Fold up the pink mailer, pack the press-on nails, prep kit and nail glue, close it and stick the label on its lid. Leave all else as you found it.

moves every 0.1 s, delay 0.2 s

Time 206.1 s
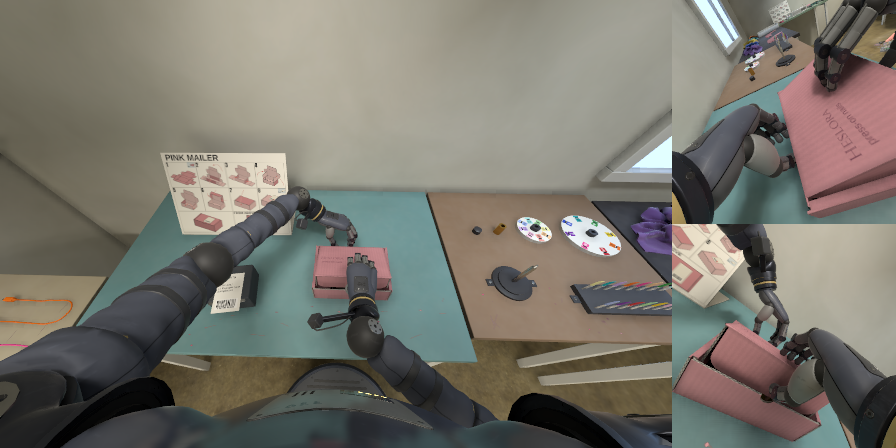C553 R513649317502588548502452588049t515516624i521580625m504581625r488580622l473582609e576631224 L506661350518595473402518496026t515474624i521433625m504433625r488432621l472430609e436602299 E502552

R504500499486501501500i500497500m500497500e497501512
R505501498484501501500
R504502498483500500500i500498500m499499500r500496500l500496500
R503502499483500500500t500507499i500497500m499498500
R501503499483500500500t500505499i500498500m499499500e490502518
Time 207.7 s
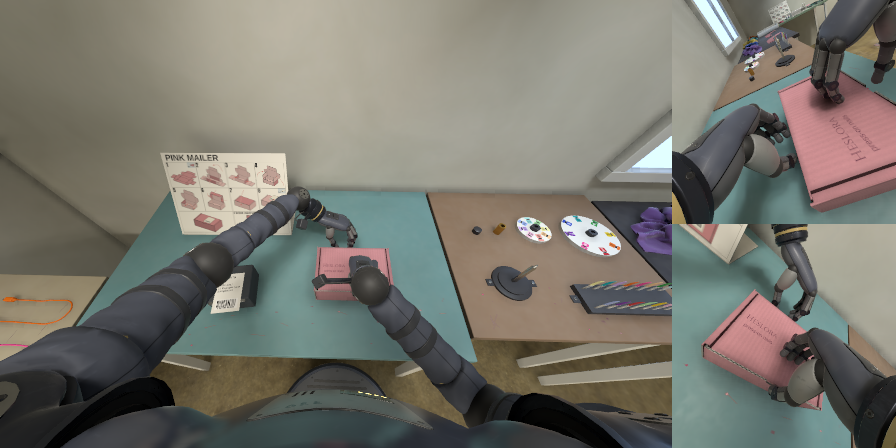C553 R514654314500600495503505600050t515514624i521579625m504579625r488580622l473582609e570632241 L506661349518595473402518497026t515474624i521432626m504433625r488432621l472430609e436602299 E502552

R503474501500498500500m500490500r500490500l500490500e506496517 L495463506502497499500
R508476504500492500500t500505500i500495500m500495500r500495500l500496500 L488467497504493497500
R512486506500486500500t500504500i500496500m500496500r500495500l500496500 L480481482506490495500
R515491507501484501500t500504500i500496500r500498500 L475486475507488494500e442511466
R518492507501482501500t500504500i500496500l500497500 L471488470508485493500
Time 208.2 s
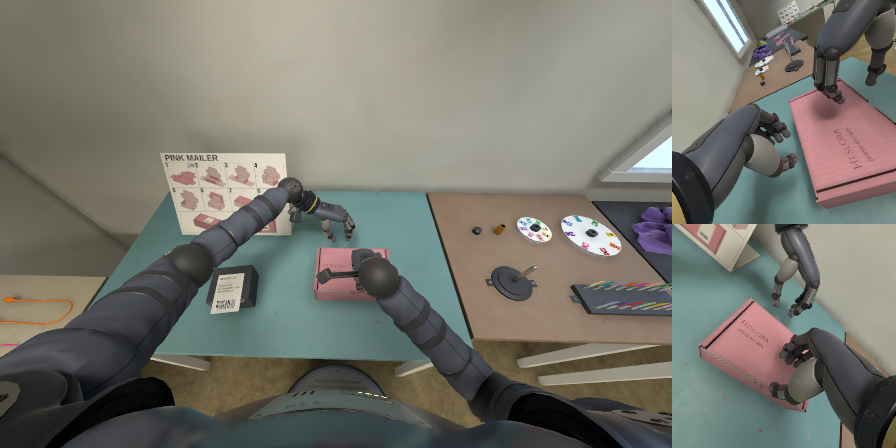C553 R517646315501600495494505600039t515519624i521574625m504571625r488572622l473575609e573630246 L503649349522595479403520490026t515474624i521432626m504433625r488432621l472430609e426601297 E502552

R523493510501478501500i500499500 L465493462510482492500
R526493512501474501500i500499500 L459497455512480491500
R527493512501472501500t500506499i500498500m500498500 L456501452513479490500
R524493510501475501500t500501500i500499500m499500500 L460503457511481490500
R519495508500482501500t500504499i500499500m500499500 L471504468508486493500
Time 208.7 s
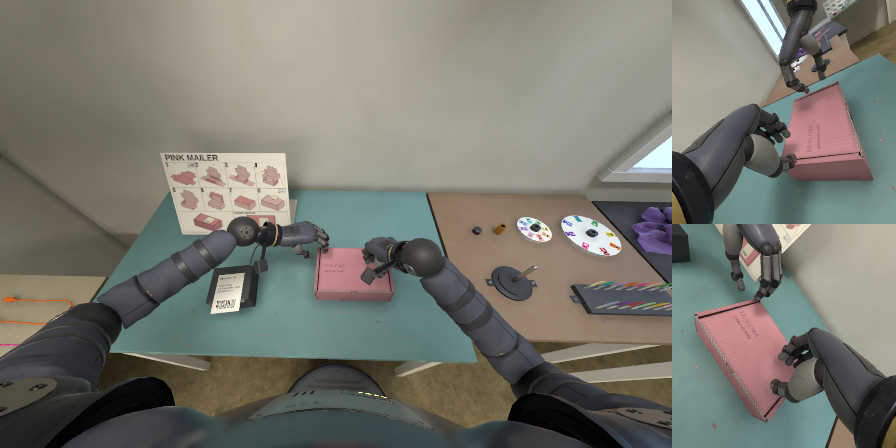C553 R529642320501600497454504589032t515523624i521571625m504569625r488570622l473572609e593623250 L484644330538592508414538466026t515474624i521432626m504433625r488432621l472430609e392604269 E502552

R514497506500487501500t500498500m500501500 L478506478506489496500
R512498506500488501500 L481507482505491496500
R512498506500488500500 L481506481505492496500e495497462
R512497505500488500500 L481506481505491496500
R512497504501488500500 L481507481506491496500
